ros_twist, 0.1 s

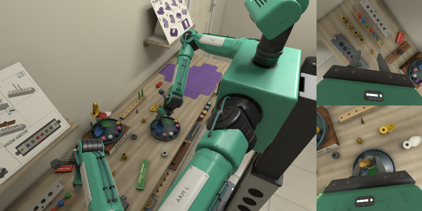R 490 -83 108, 49 -11 -87, -22 -98 0, 37. L 513 515 254, 33 27 -90, 65 -76 1, 51. Base. Camera 72 670 975, 37 -64 -67, -87 -49 0

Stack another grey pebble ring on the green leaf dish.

right_twist: {linear: {x: -0.004, y: -0.007, z: -0.001}, angular: {x: -0.02, y: -0.02, z: 0.00}}
right_gripper: {position: 0.050}
left_twist: {linear: {x: 0.000, y: 0.000, z: 0.000}, angular: {x: 0.00, y: 0.00, z: 0.00}}
left_gripper: {position: 0.051}
cmd_vel: {linear: {x: 0.000, y: 0.000}, angular: {z: 0.00}}
